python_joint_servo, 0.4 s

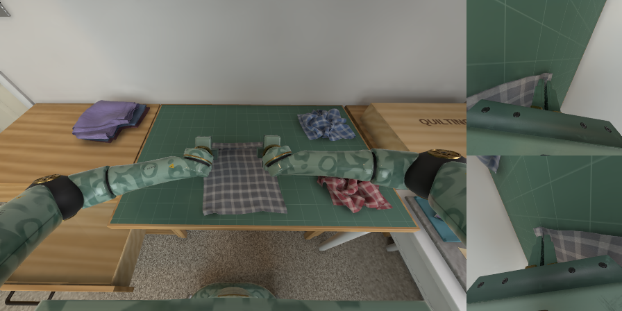R joints 74 31 -99 99 32 -79 26, 596 -123 822, 79 0 -62, -62 0 -79, 3. L joints 61 27 -82 97 27 -83 15, 593 95 821, 79 -1 -62, 62 -1 79, 3. Torso joints 294. Base. Head 0 52. Camera 160 0 1323, 62 0 -78, 0 -100 0
right.servo_j([1.288, 0.536, -1.722, 1.723, 0.550, -1.382, 0.462])
right.gripper.move(0.003)
left.servo_j([1.062, 0.468, -1.436, 1.697, 0.480, -1.443, 0.263])
left.gripper.move(0.003)
torso.move(0.294)
base.move(0.000, 0.000, 0.000)
head.move(0.002, 0.901)

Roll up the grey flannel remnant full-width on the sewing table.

right.servo_j([1.287, 0.567, -1.722, 1.745, 0.534, -1.372, 0.460])
right.gripper.move(0.018)
left.servo_j([1.065, 0.498, -1.431, 1.717, 0.486, -1.433, 0.252])
left.gripper.move(0.018)
head.move(0.002, 0.902)
